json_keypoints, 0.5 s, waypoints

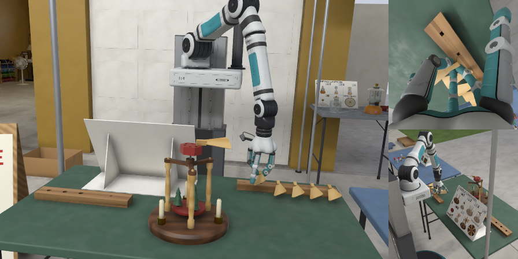R 420 316 78, -5 0 -100, 3 100 0, 9, tips 0 -12 146, 100 -32 140, 7 10 147, -7 10 147, -93 -30 144. Base. Camera 1734 235 529, -97 -14 -22, -15 99 3
{"arm": {"points": [426.5, 315.2, 197.8, 420.0, 301.4, 77.9, 420.9, 330.0, 78.0], "thumb": [0.0, -12.4, 146.1], "index": [100.2, -32.4, 139.8], "middle": [6.6, 10.4, 146.6], "ring": [-6.8, 10.1, 146.6], "little": [-92.8, -30.5, 144.0]}, "base": [0.0, 0.0, 0.000]}

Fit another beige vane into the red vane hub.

{"arm": {"points": [481.6, 273.2, 277.9, 470.5, 266.2, 158.2, 483.9, 281.0, 157.7], "thumb": [0.0, 1.7, 137.8], "index": [100.2, -32.4, 140.1], "middle": [0.2, -1.3, 138.8], "ring": [1.1, -1.8, 138.7], "little": [-89.5, -28.6, 145.3]}, "base": [0.2, 0.2, 0.000]}
